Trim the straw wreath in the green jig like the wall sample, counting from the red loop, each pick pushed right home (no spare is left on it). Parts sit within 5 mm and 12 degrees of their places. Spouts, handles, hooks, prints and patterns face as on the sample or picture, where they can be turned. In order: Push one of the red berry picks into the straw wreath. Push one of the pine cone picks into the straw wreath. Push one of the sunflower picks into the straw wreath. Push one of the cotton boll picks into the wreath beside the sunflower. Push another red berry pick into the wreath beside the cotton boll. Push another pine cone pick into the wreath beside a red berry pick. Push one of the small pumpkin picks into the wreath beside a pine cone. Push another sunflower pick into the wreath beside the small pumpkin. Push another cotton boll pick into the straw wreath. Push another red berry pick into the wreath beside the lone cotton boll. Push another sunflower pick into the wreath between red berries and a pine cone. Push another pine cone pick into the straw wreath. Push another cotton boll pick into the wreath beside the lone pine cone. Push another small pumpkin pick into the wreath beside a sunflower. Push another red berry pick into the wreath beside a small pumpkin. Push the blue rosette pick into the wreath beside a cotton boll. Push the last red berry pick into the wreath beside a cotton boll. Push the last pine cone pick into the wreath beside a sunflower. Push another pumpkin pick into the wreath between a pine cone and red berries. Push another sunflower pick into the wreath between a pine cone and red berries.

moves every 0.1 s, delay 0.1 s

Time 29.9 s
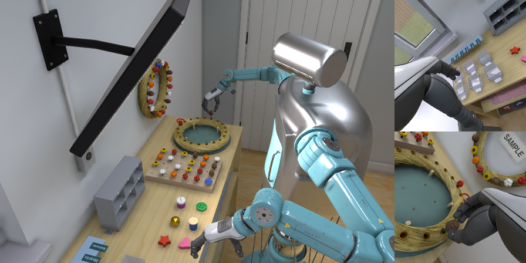C534 R517739655500600500401500487025t515527624i524567625m507567625e596669622 L512691385500600500600500493096t515512623i521394624m504394625e602659357

hold
R500500499t500505500i500495500m500495500
hold
Rt500505500i500495500m500495500
Rt500504500i500495500m500495500
R501501500t500504500i500495500m500495500
R501502500t500504500i500499500m500499500
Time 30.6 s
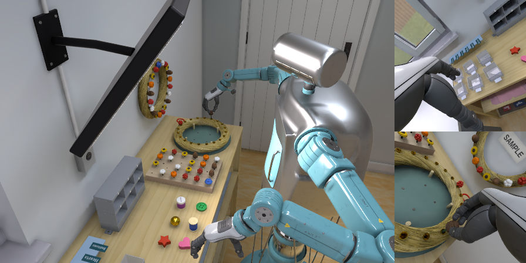C534 R517739655500600500401500487013t515533625i524560626m507561626e596669622 L512691385500600500600500493096t515512623i521394624m504394625e602659357

R502505500t501512496i499495498m499494497
R503509500t502524490i498489495m499489494
R504514501t504533484i497483493m499483491
R505519501
R506520500
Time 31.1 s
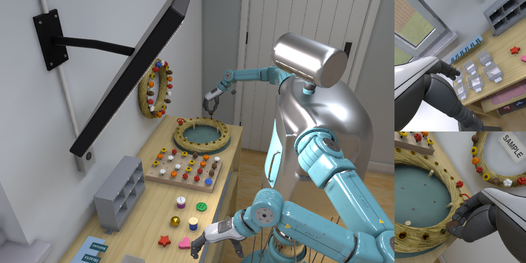C534 R517740655498600501401498487009t516536624i524559625m507561626e596671622 L512691385500600500600500493096t515512623i521394624m504394625e602659357

Rt504530485
hold
hold
hold
R509518499
